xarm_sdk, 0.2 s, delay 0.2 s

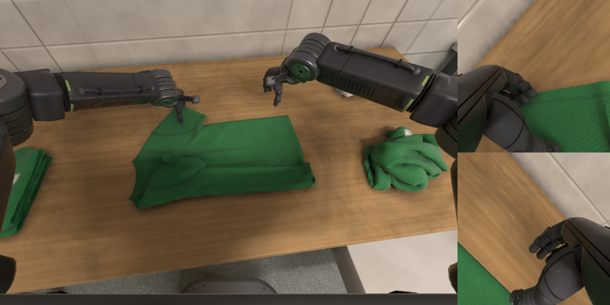R 629 -125 901, 0 1 -100, 96 28 0, 50, tips 13 8 104, 18 71 106, 3 71 106, -11 71 102, -23 73 92. L 646 154 816, 0 0 -100, -100 -8 0, 61, tips 13 -3 104, 17 -76 105, 3 -76 105, -10 -76 103, -22 -75 92. Base. Head 0 55. Camera 127 0 1334, 57 0 -82, 0 -100 0
right.set_servo_cartesian([629.1, -125.1, 901.3, 179.8, -0.2, 106.2])
right.set_gripper_position(528)
right.move_thumb(12.6, 8.1, 104.4)
right.move_index(17.5, 70.7, 105.5)
right.move_middle(3.4, 70.9, 105.5)
right.move_ring(-10.9, 70.9, 102.4)
right.move_little(-23.0, 73.1, 91.7)
left.set_servo_cartesian([645.8, 154.0, 816.3, 179.9, -0.2, -85.7])
left.set_gripper_position(640)
left.move_thumb(12.8, -2.8, 104.3)
left.move_index(17.2, -76.3, 105.2)
left.move_middle(3.4, -76.0, 105.3)
left.move_ring(-10.4, -76.5, 102.6)
left.move_little(-22.4, -74.9, 91.6)
base.move(0.0, 0.0, 0.0)
head.move(0.0, 55.0)

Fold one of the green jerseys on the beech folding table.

right.set_gripper_position(530)
right.move_thumb(12.7, 7.5, 104.4)
right.move_index(17.6, 70.5, 105.5)
right.move_middle(3.4, 71.6, 105.5)
right.move_ring(-10.9, 70.7, 102.4)
right.move_little(-22.7, 73.6, 91.8)
left.set_servo_cartesian([645.1, 153.8, 810.0, 179.9, -0.2, -85.7])
left.set_gripper_position(638)
left.move_thumb(12.7, -3.0, 104.3)
left.move_index(17.2, -76.2, 105.2)
left.move_middle(2.9, -76.1, 105.2)
left.move_ring(-10.4, -77.1, 102.6)
left.move_little(-23.3, -78.5, 90.0)
